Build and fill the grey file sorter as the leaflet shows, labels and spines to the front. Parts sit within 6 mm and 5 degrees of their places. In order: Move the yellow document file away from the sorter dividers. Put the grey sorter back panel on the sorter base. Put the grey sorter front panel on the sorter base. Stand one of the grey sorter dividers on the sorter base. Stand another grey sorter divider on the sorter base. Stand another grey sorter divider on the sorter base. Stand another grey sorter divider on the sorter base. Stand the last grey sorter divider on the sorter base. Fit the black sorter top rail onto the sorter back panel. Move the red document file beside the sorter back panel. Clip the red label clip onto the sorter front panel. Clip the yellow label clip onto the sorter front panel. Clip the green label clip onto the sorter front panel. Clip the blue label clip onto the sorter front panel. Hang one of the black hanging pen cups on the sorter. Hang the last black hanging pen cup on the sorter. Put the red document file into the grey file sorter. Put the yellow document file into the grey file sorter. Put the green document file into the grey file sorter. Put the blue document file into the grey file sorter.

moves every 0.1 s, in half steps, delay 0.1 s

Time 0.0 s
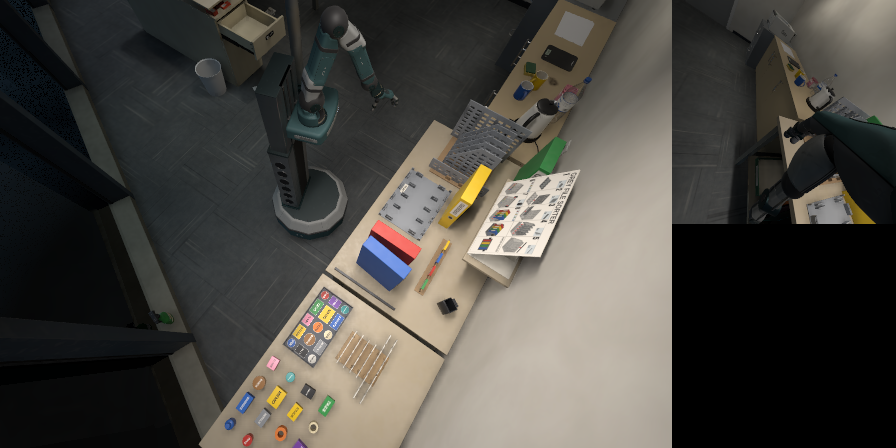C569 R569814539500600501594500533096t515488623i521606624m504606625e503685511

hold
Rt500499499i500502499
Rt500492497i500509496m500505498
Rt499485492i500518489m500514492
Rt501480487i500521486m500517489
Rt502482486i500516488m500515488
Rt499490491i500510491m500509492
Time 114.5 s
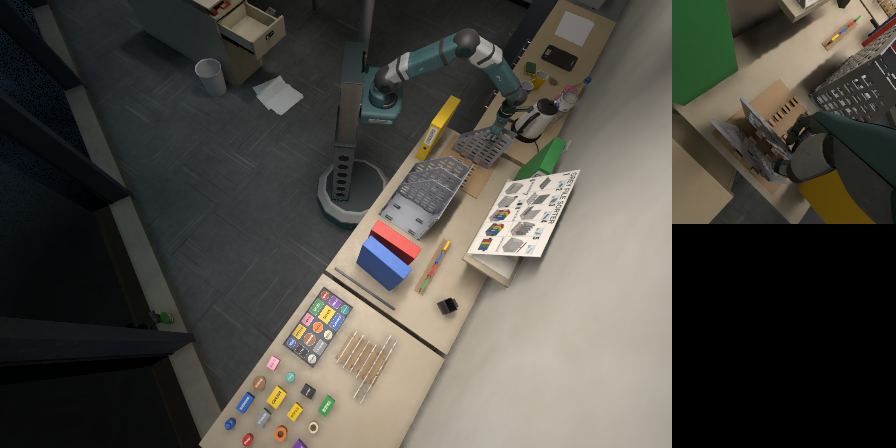C569 R706809502530580552460560431016t516543623i523573599m504575605e626702512

R502504502
hold
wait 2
Rt502511495
hold
Rt502511495
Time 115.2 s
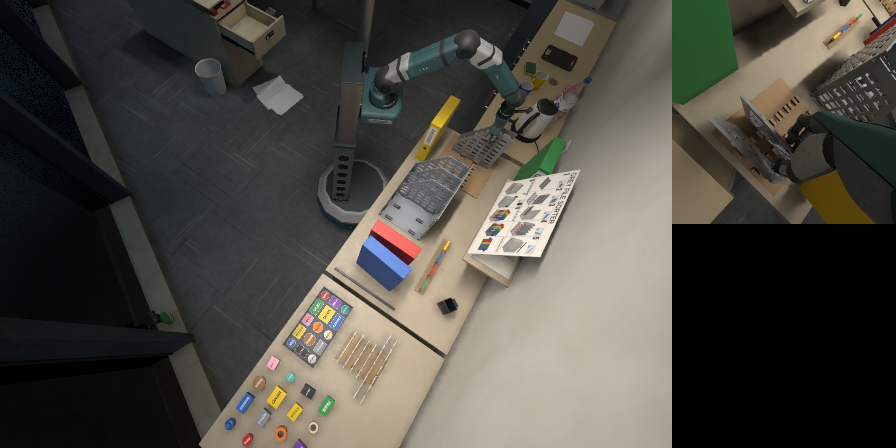C569 R707811503530580552460560431016t516544623i523573599m504575605e626703513

Rt502510494
Rt502510494
Rt502510494
Rt502509494
Rt502509493
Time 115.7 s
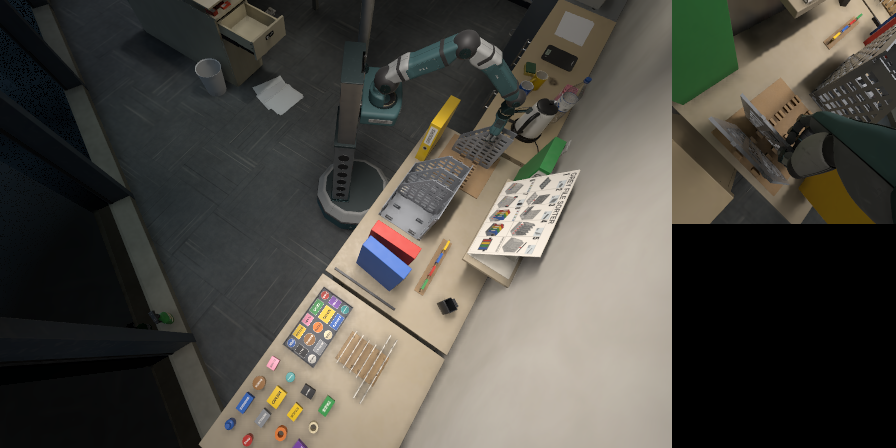C569 R707811503530580552460560431000t520560614i523573599m504575605e626703513

hold
Rt503508494
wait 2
R500498500
R500492500
R500482500
R500470500
R498460500
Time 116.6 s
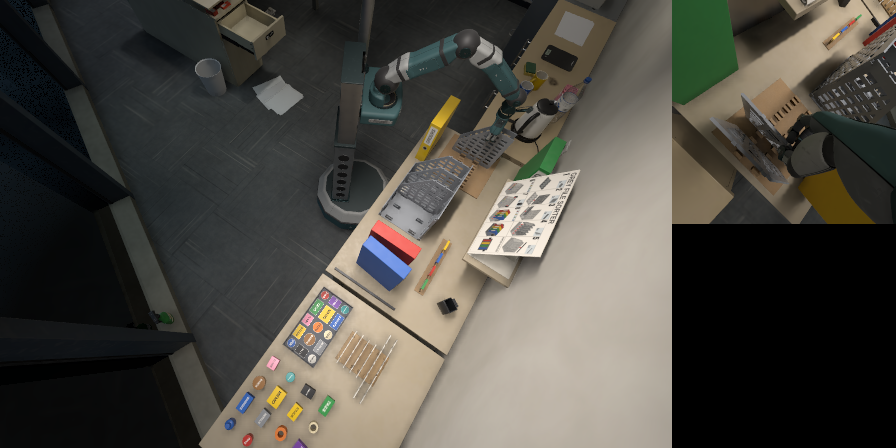C569 R707809503530580552460560431000t521562613i523574599m504576605e626702513

R498452500
R500446498
R497438495500498500500
R481424484500494500500
R463412471500490498500
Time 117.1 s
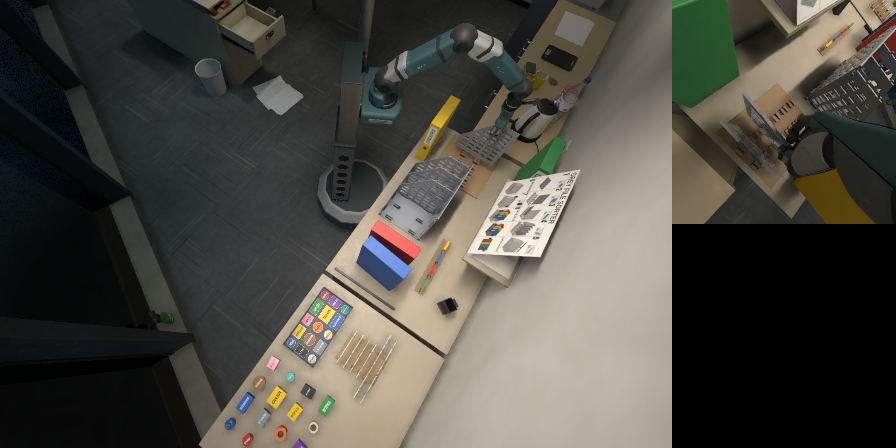C569 R706796503530580552461560431000t521562613i523574599m504576605e621697513

R452410461498488498500
R447414456500488498500
R447416454500490500500
R446418453500490500500
R444420451500490500500
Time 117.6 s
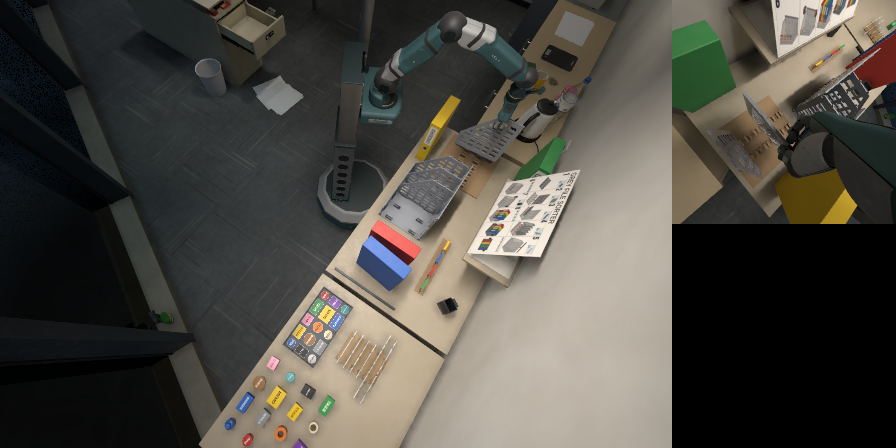C569 R696775494527580554468560427000t521562613i523574599m504576605e605686512

R440424448500492500500
R441428446500492500500
R439430444500494500500
R436432441500496500500
R434436439500496500500
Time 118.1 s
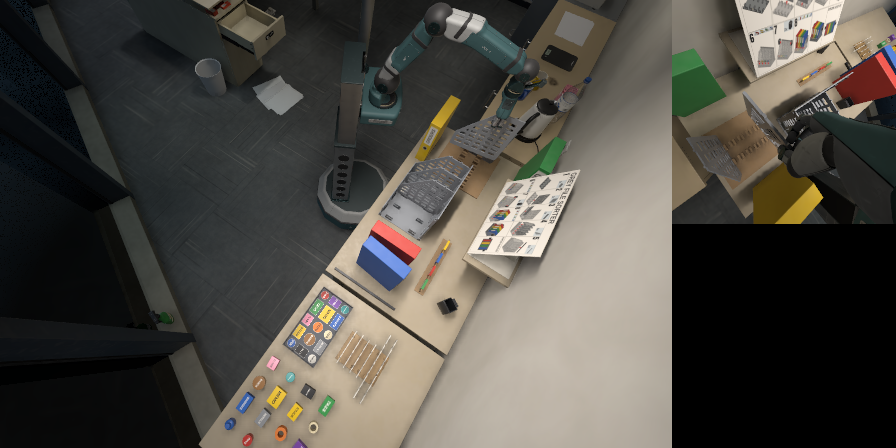C569 R680755481523580555474560424000t521562613i523574599m504576605e591679512

R432440437
R430446436500500502500
R429452434
R425456431502502502500
R424462429502504502500
